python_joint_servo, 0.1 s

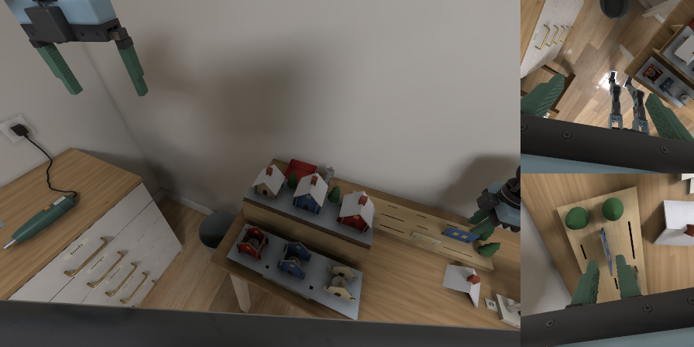R joints 100 71 -109 74 -85 68 -66, 450 -580 899, 1 -1 -100, -92 38 -1, 24. L joints -18 145 40 88 135 -87 31, 471 287 1261, 1 0 -100, 0 -100 0, 110. Torso joints 491. Base. Camera 128 4 1416, 69 3 -72, 5 -100 0
right.servo_j([1.753, 1.240, -1.895, 1.283, -1.485, 1.194, -1.149])
right.gripper.move(0.024)
left.servo_j([-0.308, 2.535, 0.706, 1.530, 2.351, -1.512, 0.536])
left.gripper.move(0.110)
torso.move(0.491)
base.move(0.000, 0.000, 0.000)

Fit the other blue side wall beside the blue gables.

right.servo_j([1.713, 1.219, -1.895, 1.254, -1.468, 1.159, -1.162])
